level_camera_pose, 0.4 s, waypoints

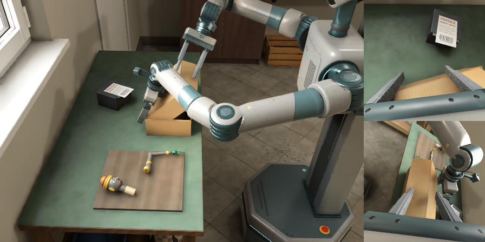R 20 746 1249, -39 79 -48, -91 -42 4, 69. L -161 901 1203, -35 89 29, 15 -26 96, 128. Base. Camera 967, 0 63 78, 100 0 0
R505687562461579452409458504069 L460725551465589529515474596128 B500500500

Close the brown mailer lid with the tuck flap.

R507697563461579452409458504069 L460725551465589528514475596128
